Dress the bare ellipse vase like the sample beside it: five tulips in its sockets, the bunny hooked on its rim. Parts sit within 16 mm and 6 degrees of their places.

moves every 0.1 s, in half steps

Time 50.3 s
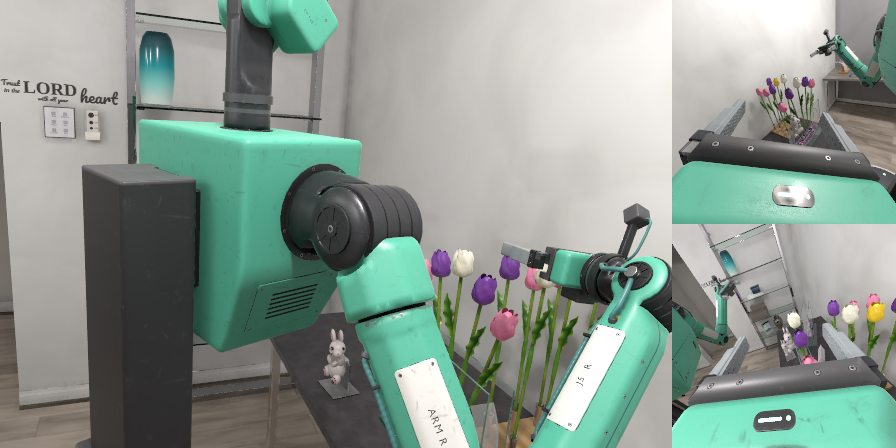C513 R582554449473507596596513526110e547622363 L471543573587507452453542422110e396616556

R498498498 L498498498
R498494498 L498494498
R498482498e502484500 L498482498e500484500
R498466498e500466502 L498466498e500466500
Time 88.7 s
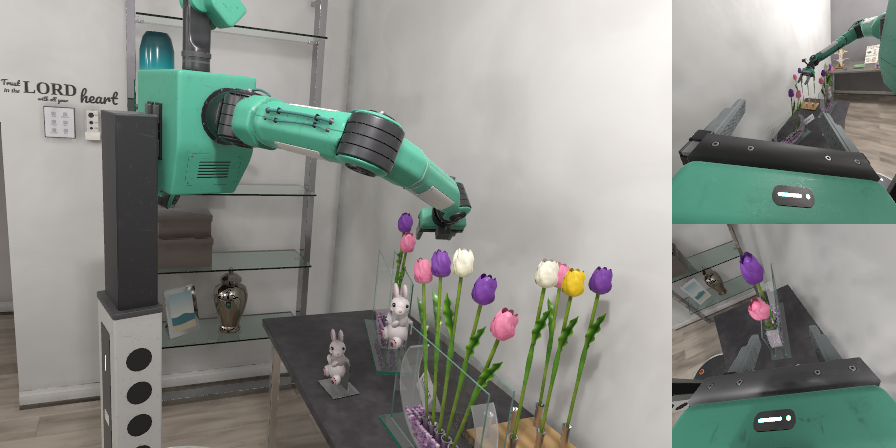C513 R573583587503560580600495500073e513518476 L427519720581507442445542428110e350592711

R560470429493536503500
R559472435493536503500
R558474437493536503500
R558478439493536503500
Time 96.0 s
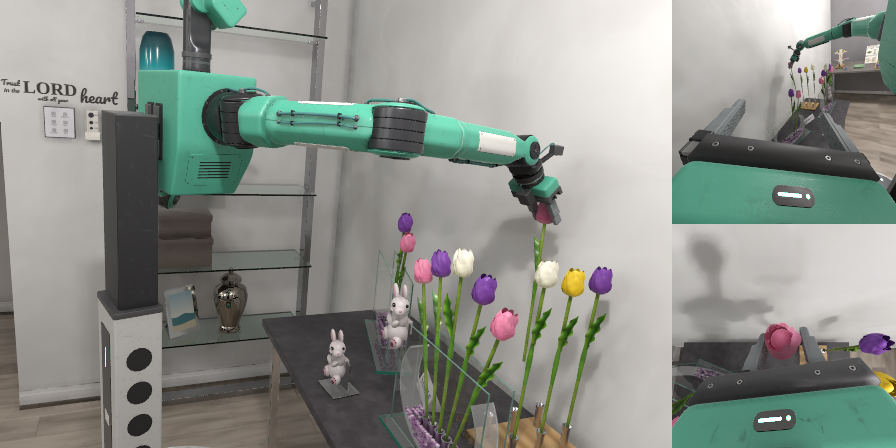C513 R634560564557577531550498413046e528512492 L427519720581508442445542428110e350592712

R445450586496504499500
R444452588
R442456588498504500500e517480526
R442456590496504499500e518474530
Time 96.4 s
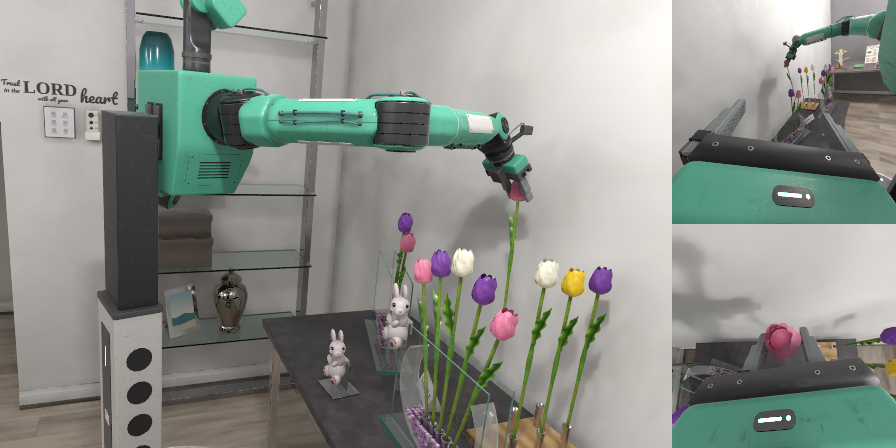C513 R623551583558577527547495412046e530509495 L427519720581508442445542428110e350592712

R442458588496504499500
R440458589496504499500
R440460588496506499500
R442460588496506499500
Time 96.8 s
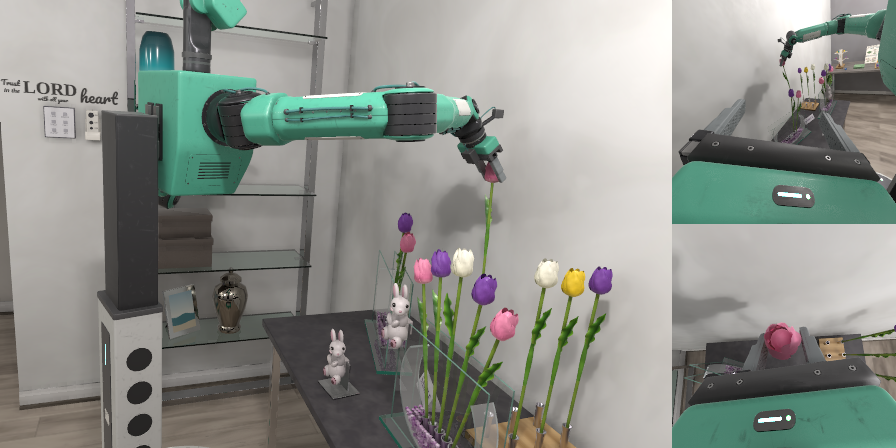C513 R610542601560577522543492410046e534504504 L427519720581508442445542428110e350592712

R442462588496506499500e527468563
R440462589496506499500e526464569
R440462589494504499500e525466575
R440464588494504499500e523466583
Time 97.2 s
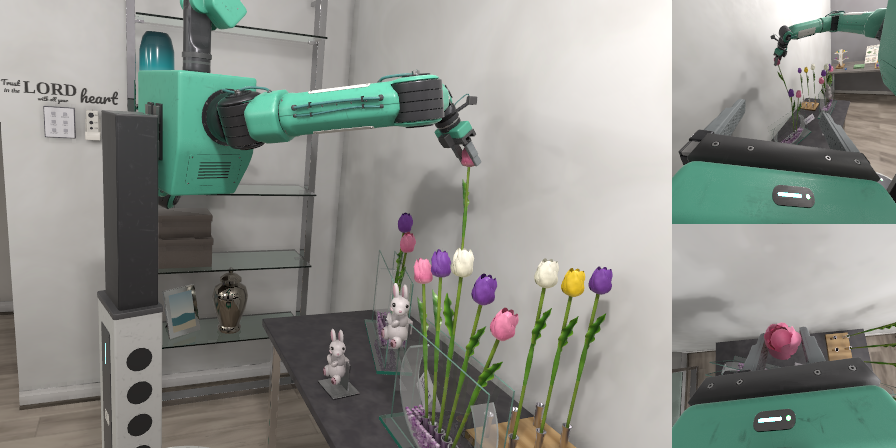C513 R598535620562577517540488409046e539497518 L427519720581507442445542428110e350592712

R440462588496506499500e520466588
R440464588496506499500e516466589
R440466588496506499500e512466597
R442466590496506499500e507466602
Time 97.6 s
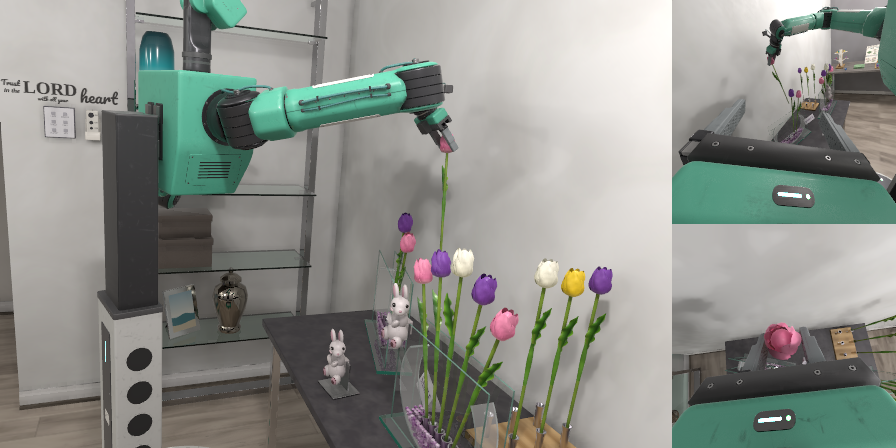C513 R585528639563577512536485408046e542490536 L427519721581507442445542428110e350592712

R440470591496504499500e502470605
R440474591496504499500e496472605
R442478592496506499500
R442484590496506499500
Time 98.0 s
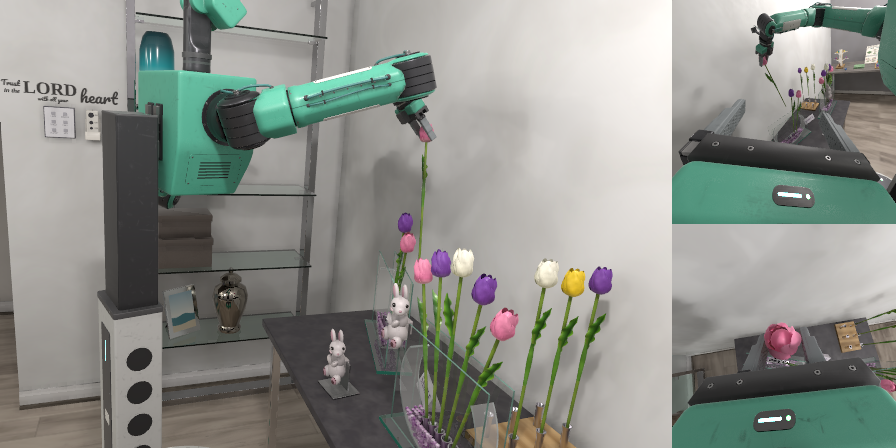C513 R572523658564577506532482407046e541483558 L427519721581507442445542428110e350593712

R444494592497504497500
R446502593496504499500
R450518592496504499500
R453534588496504499500
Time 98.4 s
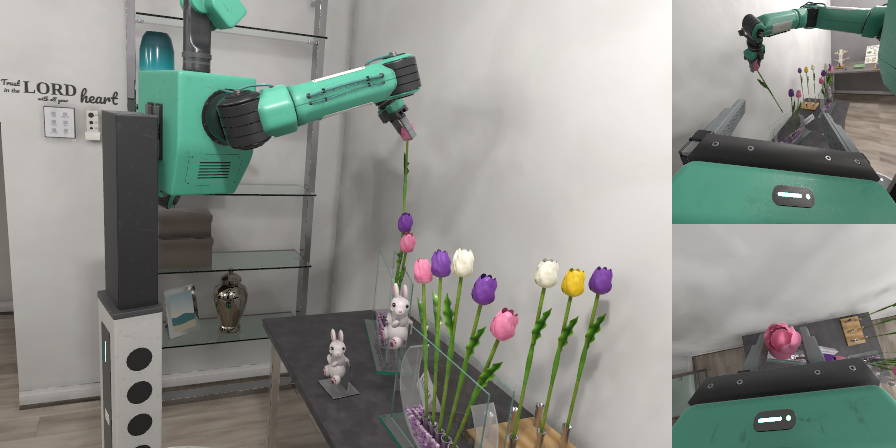C513 R561525679564577502528478407046e536482581 L427519721581507442445542428110e350592712

R463558576496504499500
R476578562498504500500
R490594545498504500500
R500602531498504500500e484550554
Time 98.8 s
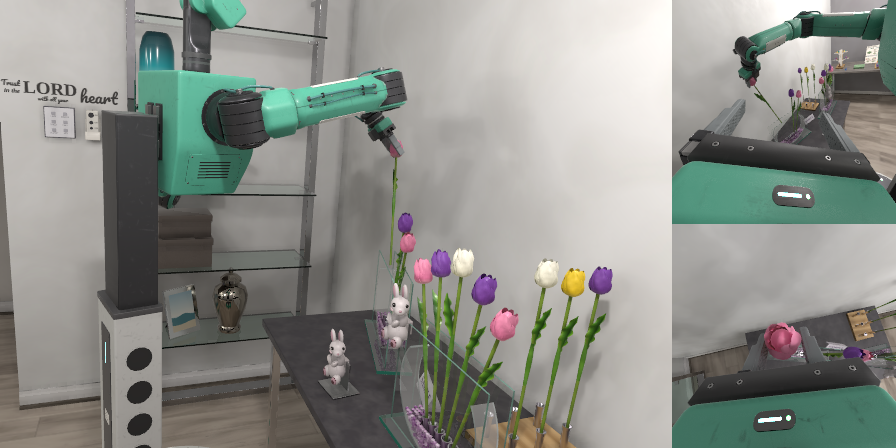C513 R556543692564577497525476406046e531491599 L427519721581507442445542428110e350592712

R503606523498504500500e486554548
R502604521e488564545
R498606518498502500500e487570540
R500600510e487560534
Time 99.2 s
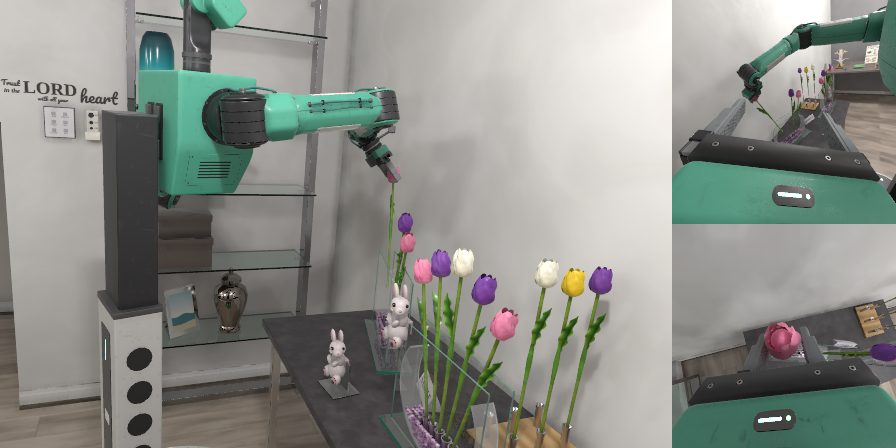C513 R557566697564576494523474406046e529503607 L427519721581507442445542428110e350592712

R501588496e494550517
R499572484e503546503
R501556478e505534495
R500542482 Le502498500
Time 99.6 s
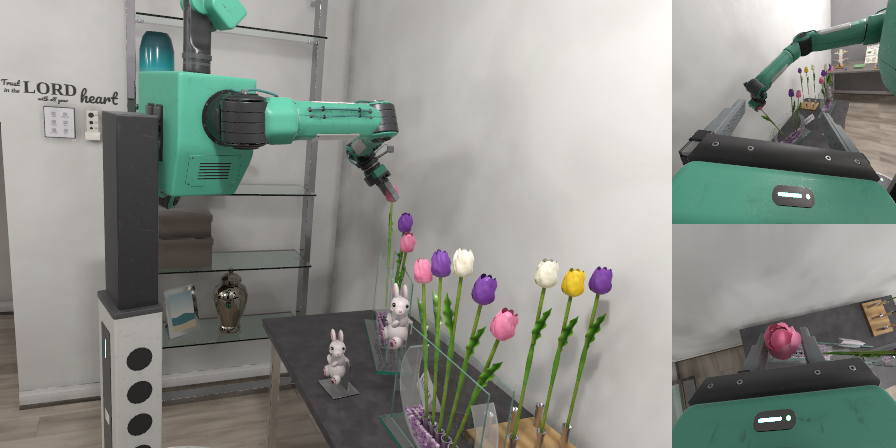C513 R557581695564576495523474406046e529512608 L427520721581507442445542428110e350593712

R499522487500502500500
hold
hold
hold
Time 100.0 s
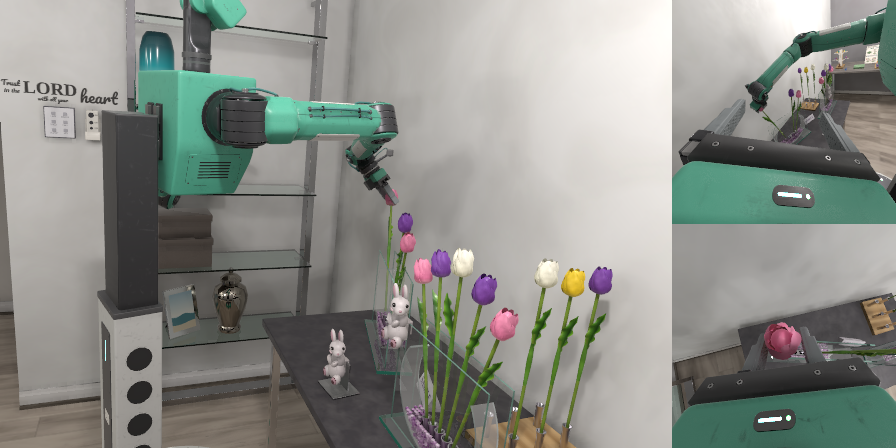C513 R557583694564576494522474406046e529513608 L427519721581507442445542428110e350593712

hold
hold
R501498494
R501498494
R501498494
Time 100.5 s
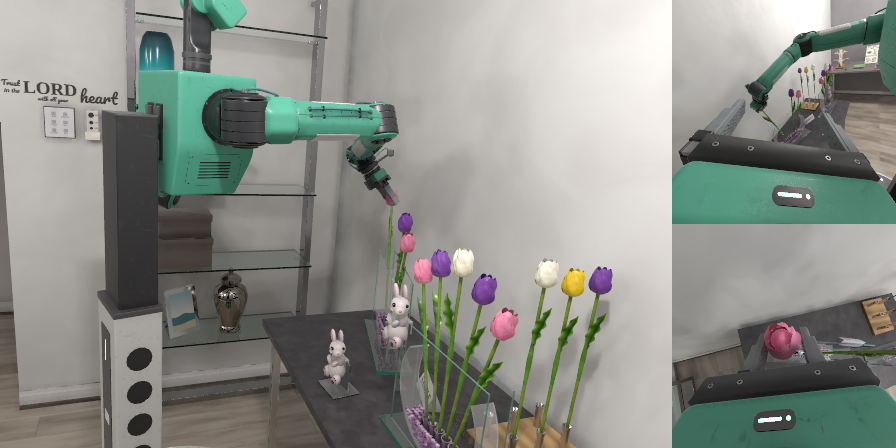C513 R557583694564576494522474406046e529512608 L427519721581507442445542428110e350593712

hold
hold
hold
R500510492
R501522488
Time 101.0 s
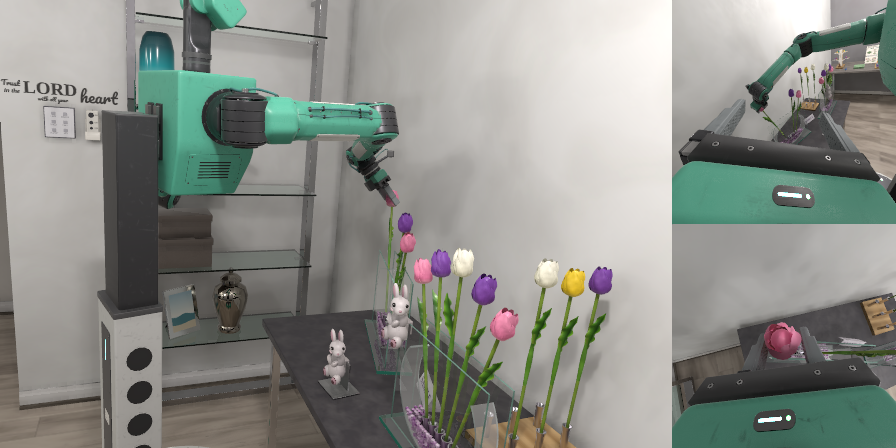C513 R557585693564576494522474406046e529513607 L427519721581507442445542428110e350592712

R501528488
R499524487
R498514491
hold
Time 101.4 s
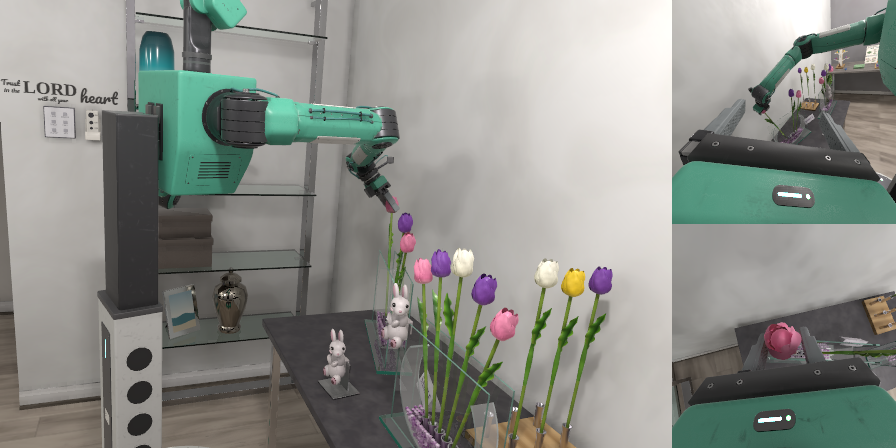C513 R558589692564576494522474406046e530516607 L427519721581507442445542428110e350593712

hold
hold
hold
R501514496498500500500
R501530494
